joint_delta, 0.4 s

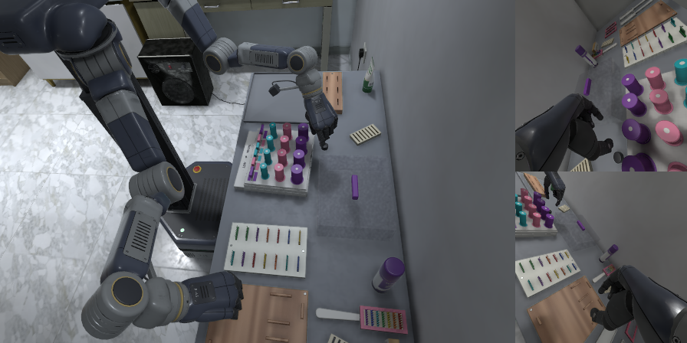R joints 61 60 15 54 26 -112 -83, 372 -632 247, 0 0 -100, 92 40 0, 17, tips 15 24 124, 15 69 126, 6 44 74, -10 40 66, -21 39 60. L joints -30 43 6 55 18 -68 -44, 562 -117 118, 7 3 -100, -42 91 0, 24, tips 16 -20 124, 15 -74 126, 6 -44 74, -10 -40 66, -22 -39 59. Torso joints 635. Base. Camera 529 -756 881, -15 55 -82, 99 9 -12

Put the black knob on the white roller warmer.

R501500500499500500499499t500500500i500500500m500500499r500500500l500500500 L578520506351591550253501t500500500i500500500m500500500r500500501l500500500 B500500500
